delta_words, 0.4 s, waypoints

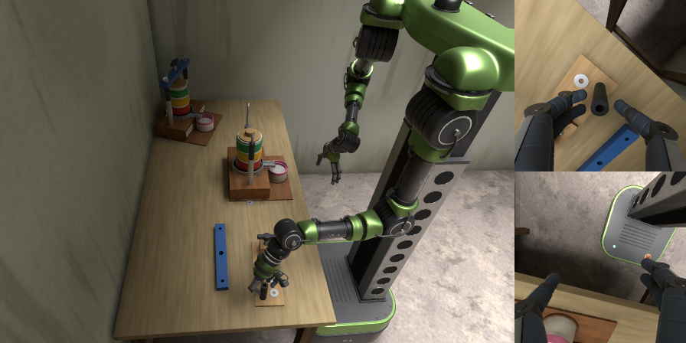R 381 1060 1167, 0 100 0, 46 0 -89, 115, tips 0 -67 145, 12 65 147, -12 65 147. L 85 1049 583, 0 100 0, -79 0 -62, 39, tips 0 29 146, 12 -27 147, -12 -27 146. Base. Camera 1135, 4 68 73, 100 -6 0

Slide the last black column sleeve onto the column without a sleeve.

R open 1t500500500i500500500m500500500 L right 0 close 15t500492500i500508500m500506500 B500500500
